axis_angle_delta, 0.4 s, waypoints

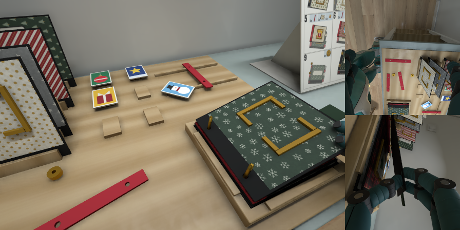R 227 -290 82, 72 69 0, -17 17 97, 0, tips 0 -7 144, 12 6 146, -12 6 146. L 289 343 354, 1 0 -100, 100 0 1, 126, tips 0 75 145, 12 -74 147, -12 -74 147. Base. Head -22 42. Camera 186 -31 245, 69 -28 -67, -37 -93 0

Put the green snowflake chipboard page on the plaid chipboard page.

right position: 0.1 -0.1 -0.3; rotation: -0.70 0.71 0.00 4.9; thumb: 0.0 0.1 -0.1; index: 0.0 -0.1 -0.1; middle: 0.0 -0.2 -0.1
left position: 0.0 0.0 0.0
base: 0.0 0.0 0.0
head: 0.1 -0.1
